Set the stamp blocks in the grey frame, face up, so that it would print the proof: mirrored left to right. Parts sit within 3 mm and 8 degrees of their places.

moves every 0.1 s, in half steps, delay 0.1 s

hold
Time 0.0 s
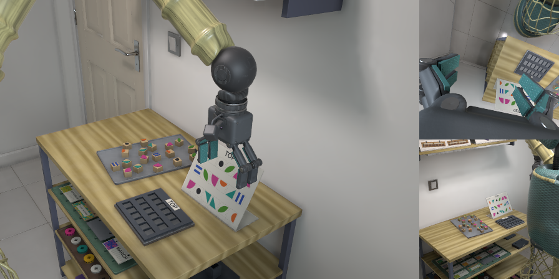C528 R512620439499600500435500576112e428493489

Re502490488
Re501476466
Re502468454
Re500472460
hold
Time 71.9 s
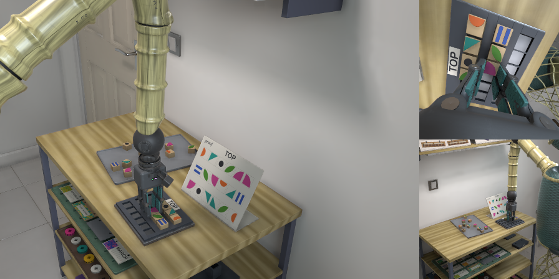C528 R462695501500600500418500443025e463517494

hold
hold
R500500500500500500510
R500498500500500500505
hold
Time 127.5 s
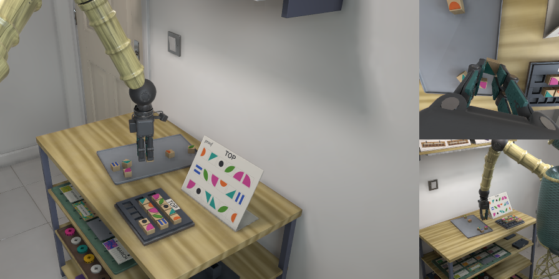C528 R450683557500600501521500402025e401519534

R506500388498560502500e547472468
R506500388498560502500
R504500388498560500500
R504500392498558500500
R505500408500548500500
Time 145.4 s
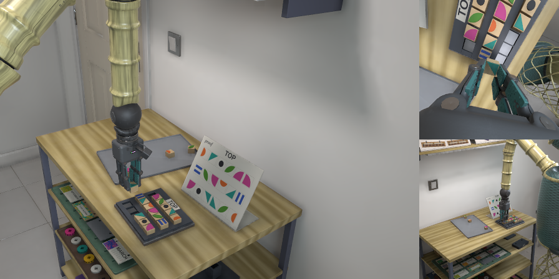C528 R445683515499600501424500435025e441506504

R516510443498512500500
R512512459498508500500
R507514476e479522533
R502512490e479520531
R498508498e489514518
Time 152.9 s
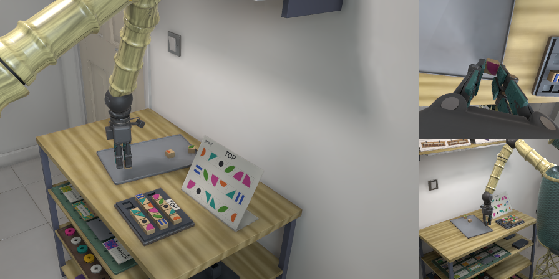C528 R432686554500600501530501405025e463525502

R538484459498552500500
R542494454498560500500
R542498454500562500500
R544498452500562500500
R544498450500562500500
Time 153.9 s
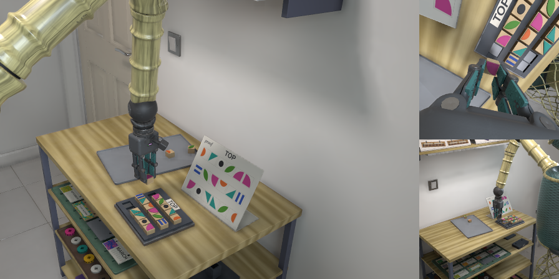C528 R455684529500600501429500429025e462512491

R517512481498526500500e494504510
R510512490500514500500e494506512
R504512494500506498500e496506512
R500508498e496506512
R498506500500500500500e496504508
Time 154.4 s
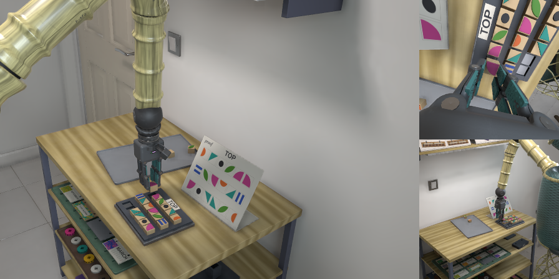C528 R458687525500600500418500443025e460513493

Re498502504
hold
hold
hold
R500506500
R502514500
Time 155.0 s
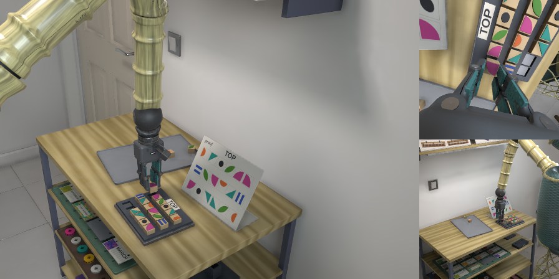C528 R458688526500600500418500443025e460514494

R502516500
R500516500
R498516500
R498516500
R500514500
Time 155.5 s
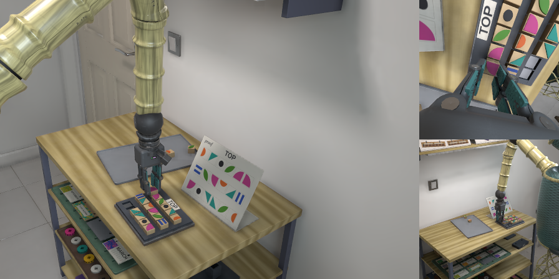C528 R459692525500600500418500443025e459517498

R500512500
hold
hold
hold
R500498500500500500510
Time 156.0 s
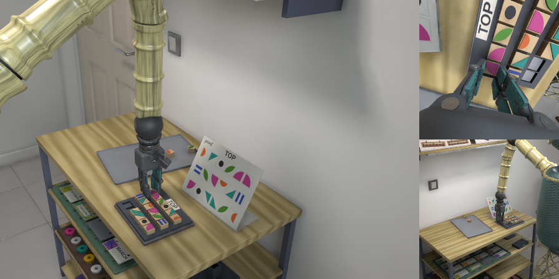C528 R459695525500600500418500443025e459519501

R500498500500500500505
hold
R498496500
R498490500
R500484500
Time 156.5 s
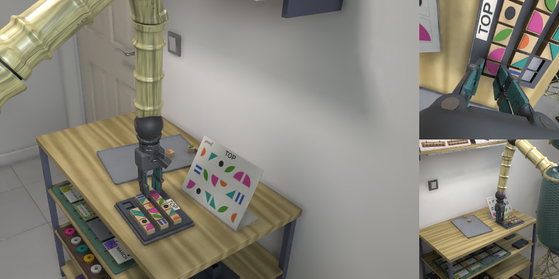C528 R459694525500600500418500443030e459519501

R500474504
R502464510500502500500
R509466530500506500500
R518474549500510500504
R527486571500514500500
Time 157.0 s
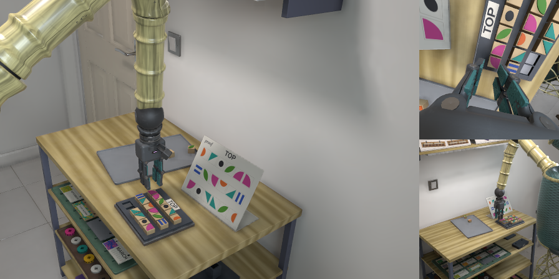C528 R460687529500600500417500445030e461514493

R531496585500516500500
R531500591500518500500e526538505
R532498593500518500500e521540513
R533498591502518500500e511538522
R534500593502518500500e505538528
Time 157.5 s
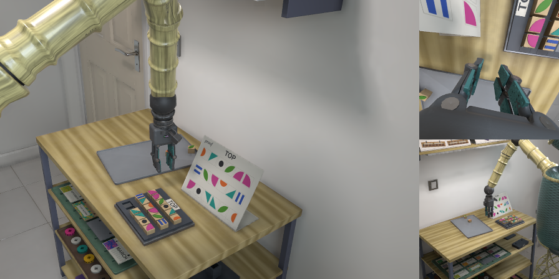C528 R468685551500600499409500458034e468523493

R532500593500518500500e503540532
R534498595502518500500e499542536
R534498595502518498500e495542538
R531500591502518498500
R531500591502518500500
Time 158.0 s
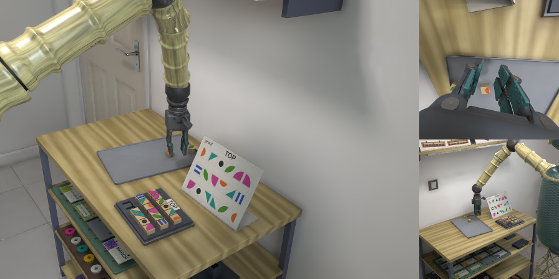C528 R478685577500600499403499474034e469534502

R531502589502518500500
R529504583502516498500
R525508571502514498500
R518510555502510498500
R513512538500508500500
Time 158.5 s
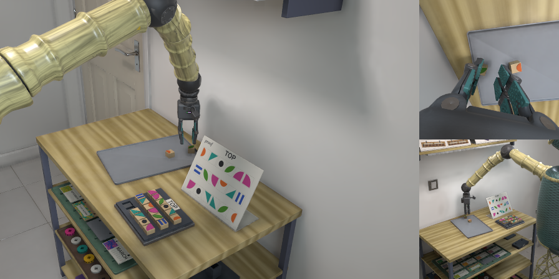C528 R486686601500600500400500490034e466548513

R507512522
R502512508
R500508502502500498500
R500504500
R498502500
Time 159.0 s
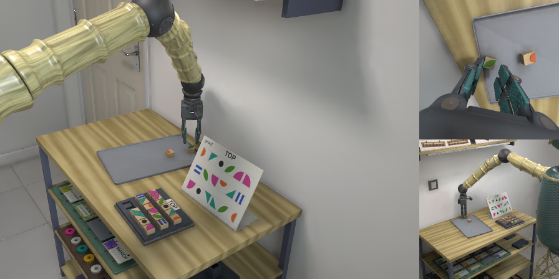C528 R488690606500600500400500494034e464554517

hold
hold
hold
R502506500
R502514500
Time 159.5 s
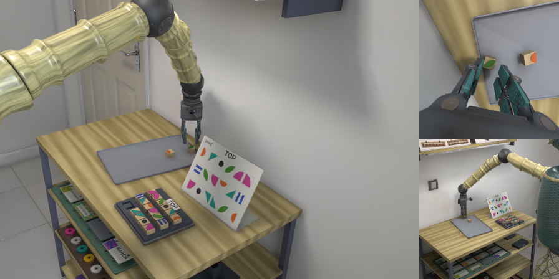C528 R488690606500600500400500494034e464555517

R502520500
R502520502
R500518500
R498516500
R500514500
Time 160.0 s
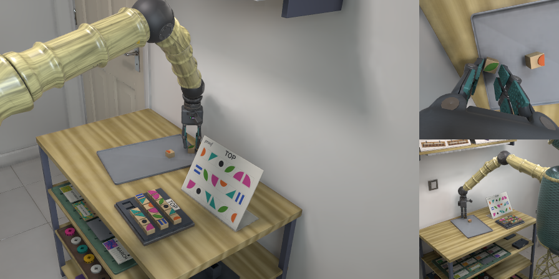C528 R488696606500600500400500494034e464558519

R500510500
hold
hold
R498498500500500500481
hold
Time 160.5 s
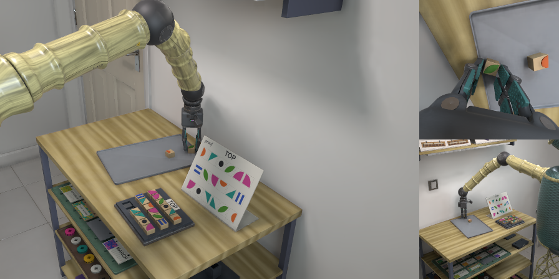C528 R488697606500600500400500494034e464560519

hold
hold
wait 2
R500490500
R500478500e506488490
R498464498
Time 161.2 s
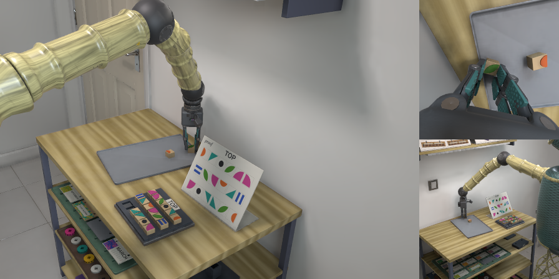C528 R488696607500600500400500494025e464560519

R496456494500498500500
R489452480500496500500
R483456463500494500500
R474468439500490500500
R465482421498488500500
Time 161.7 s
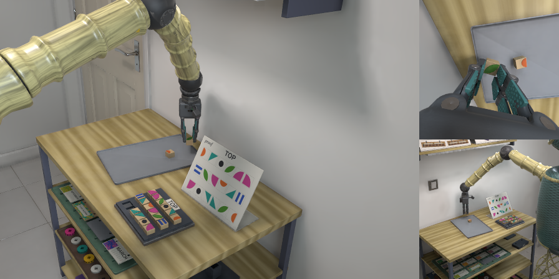C528 R486685601500600501401500490025e465549514

R461492409498486500500
R456498408498486500500e510446456
R456500408498486502500e510454458
R458500406498484502500e503454462
R458500406500484500500e497454466
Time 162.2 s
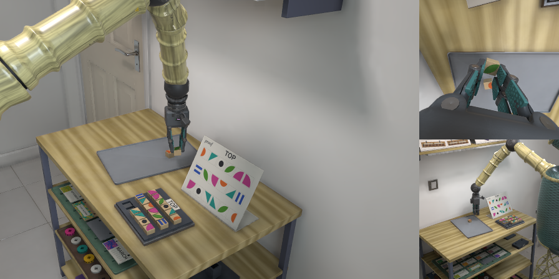C528 R475683575500600501403500477025e467532502

R456500406498486500500e493456472
R456498406498486500500e489458476
R458500406498486500500e485458479
R458500408498486500500e481462485
R458500408498484500500
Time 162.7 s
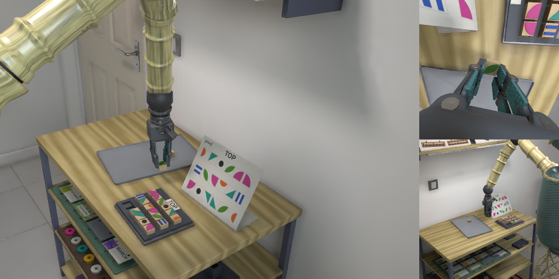C528 R463684549500600501407500463025e464519495

R458500408498484500500
R456500406498484500500
R458500408500486500500
R459502410500486500500
R463504417498488500500
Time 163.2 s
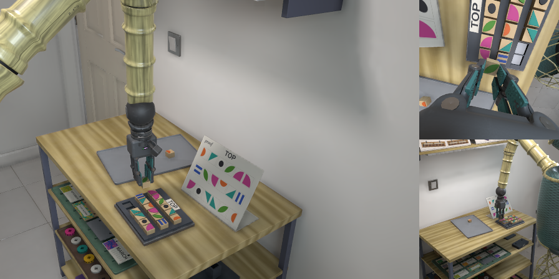C528 R452684523500600501413501450025e453509496

R467508429498490500500
R476512447498490500500
R483512463
R489512476498496500500
R496510490
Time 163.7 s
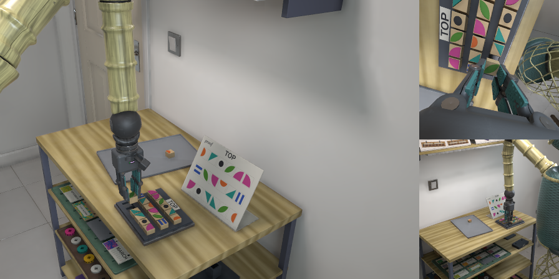C528 R445686507500600500417500444025e435508511

R498508498
R500506500
hold
R498500500
hold
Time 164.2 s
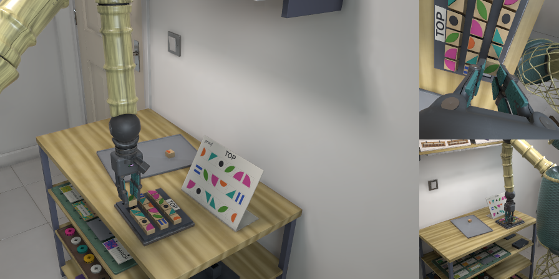C528 R445688507500600500418500443025e433510514

hold
R500508500
R500514500
R500518502
R500518502
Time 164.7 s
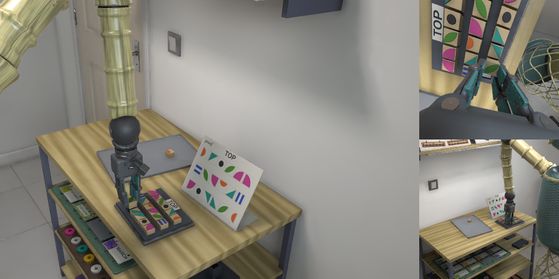C528 R445690507500600500418500443025e432512517

R498518500
R498516498
R500514500
R500512500
hold
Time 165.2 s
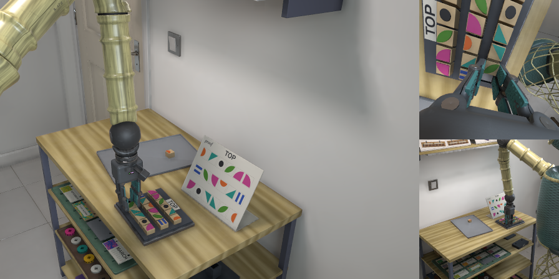C528 R445694507500600500418500443025e430518522

R500502500
hold
hold
R500500500500500500510
R500500500500500500505
R500498500
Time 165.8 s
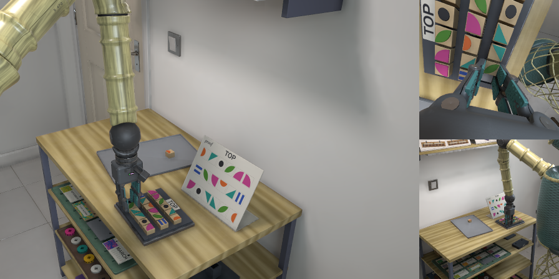C528 R445695507500600500418500443025e430519523

R500496500
R498490500
R498484500
R500472504500498500500
R502464510500494500500
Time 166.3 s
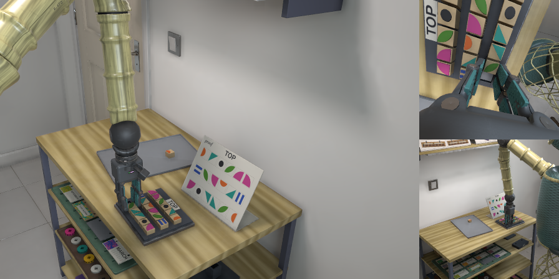C528 R445693507500600500418500443030e431517521

R507468528500482500500
R512476552500470500504
R519488573500460500500
R525496589500452500500e617518414
R528498595500448500500e617538420
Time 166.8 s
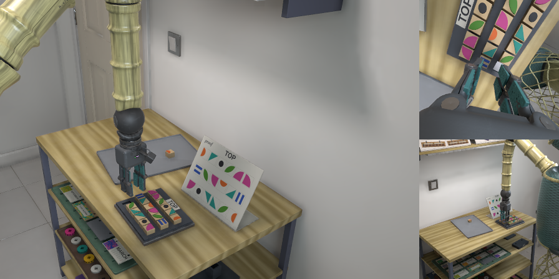C528 R447686518500600500432500426034e445509504

R524498595500448500500e598550438
R524498599502446500500e579558459
R524498597502446500500e561558476
R524500597502444500500e550560490
R524500597502446500500
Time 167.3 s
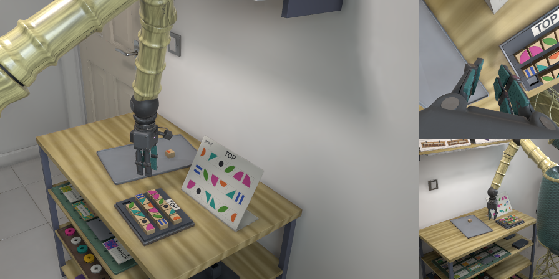C528 R455686545500600500477500403034e471523489

R524500597500446500500
R522500595500446500500
R522500595502446500500
R524502593502446500500
R521506585502452500500e507556526
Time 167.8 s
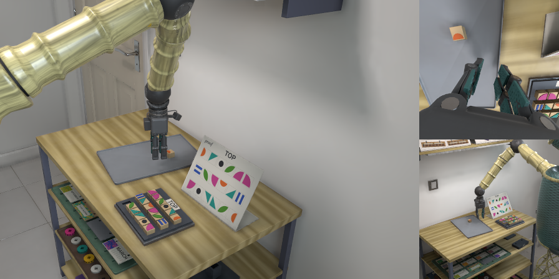C528 R461686571500600499529499404034e478539493

R517508573502460500500e503550526
R512510558502468500500e499540524
R508512542502476500500e497532522
R503514522502486498500e497520514
R500512510502494498500
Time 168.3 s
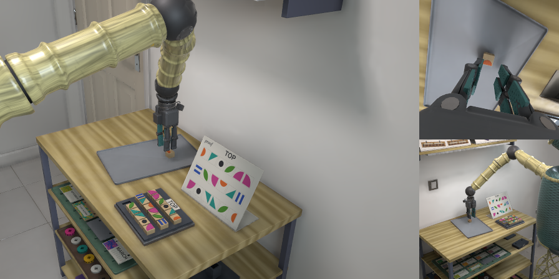C528 R466688590499600499560500420034e479552499

R498508504
R498506500
hold
hold
hold
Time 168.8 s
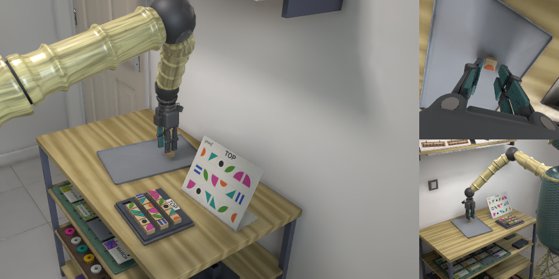C528 R466691591500600500563500422034e478554501

R496508498
R494518496500498500500
R496524498
R498526498
R498520500
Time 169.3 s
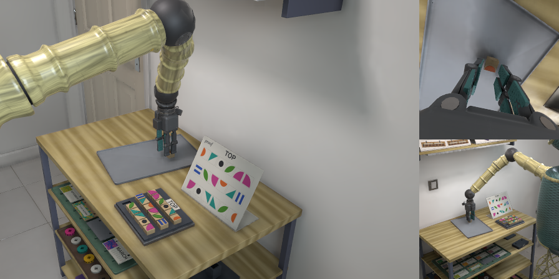C528 R465695591500600500563500423034e478555502

R498512500
R498506500
hold
hold
R500498500500500500481
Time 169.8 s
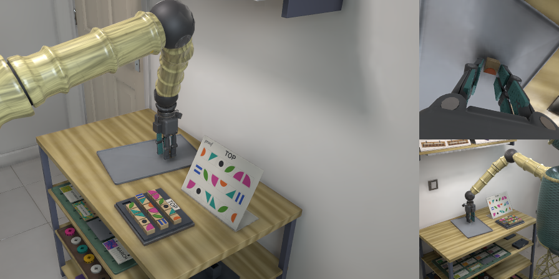C528 R465697590500600500563500422034e478557503

hold
hold
hold
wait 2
R498490500
R498478500
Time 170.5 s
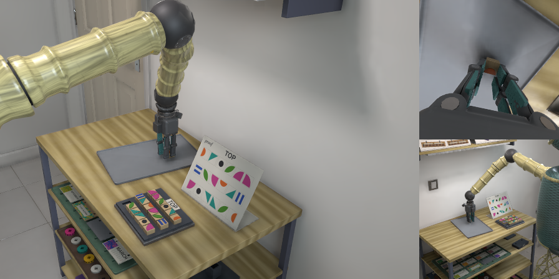C528 R465697590500600500563500422025e478557503

R500464498
R498456494500504500500
R491452480500512500500
R487458462500522500500e507456468
R480468441500536500500
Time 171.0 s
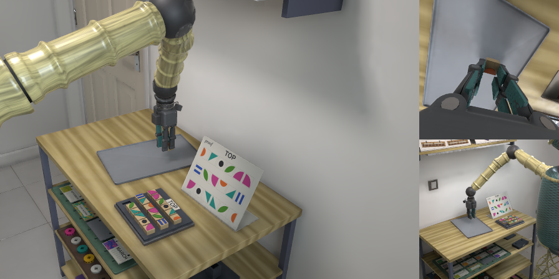C528 R464687588500600501558501419025e478550499

R473482421498548502500
R469490413498554502500
R469498409498556500500e487444476
R468500407498556500500e481444481
R468500407498556500500e474442489
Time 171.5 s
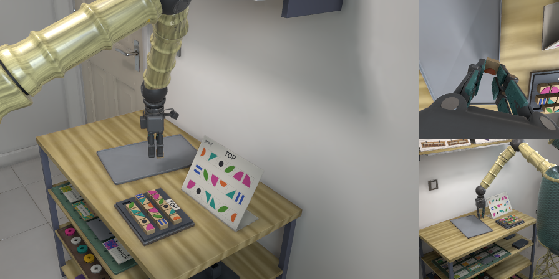C528 R457683565500600501514501401025e477534491

R468500407498556500500e466442497
R468500407498556500500e458440504
R469500409498556500500e448442514
R468500407498558500500
R468500407498558500500
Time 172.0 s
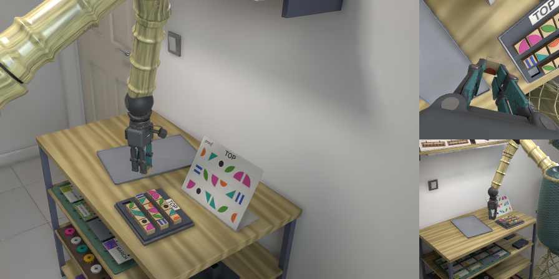C528 R449683539500600501461501408025e466518491

R469502411500554500500
R471506419498550500500
R475508431498544500500
R482510445498534500500
R489512462500522500500
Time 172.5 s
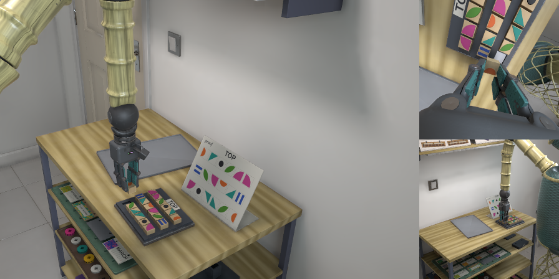C528 R442685517500600501423500436025e438507508

R493514478500512500500
R496512490500506500500
R496508496
R498506498
hold
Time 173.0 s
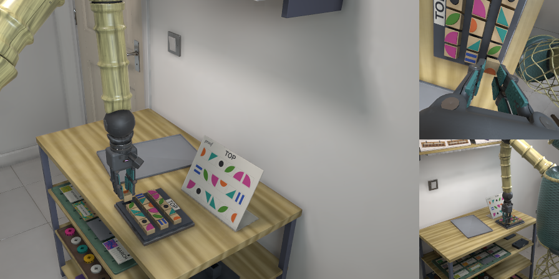C528 R440688513500600500418500443025e429510517

hold
hold
R502506502
R502514502
R502518502
R500518500
